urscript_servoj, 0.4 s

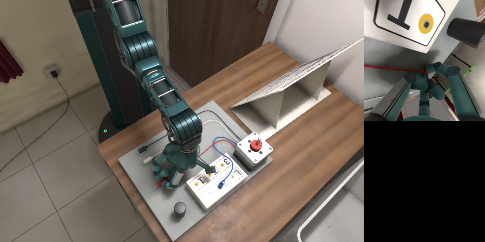R joints -4 32 62 5 -94 82, 575 -37 882, 14 -55 -82, 17 -80 57, 20, tips 0 29 104, 11 6 148, -12 7 150. Torso joints 763. Base. Camera 820 -107 1607, -48 24 -84, 41 91 2
servoj([-0.0708, 0.5605, 1.0867, 0.0925, -1.6390, 1.4274])
rq_move(220)
set_thumb([0.000, 0.029, 0.104])
set_index([0.011, 0.006, 0.148])
set_middle([-0.012, 0.007, 0.150])
set_torso([0.763])
set_base([0.000, 0.000, 0.0000])

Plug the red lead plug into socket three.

servoj([0.0305, 0.4785, 1.3816, 0.4161, -1.6447, 1.5377])
rq_move(246)
set_thumb([0.000, 0.029, 0.105])
set_index([-0.003, -0.002, 0.139])
set_middle([0.002, -0.001, 0.141])
set_base([0.000, 0.000, 0.0001])
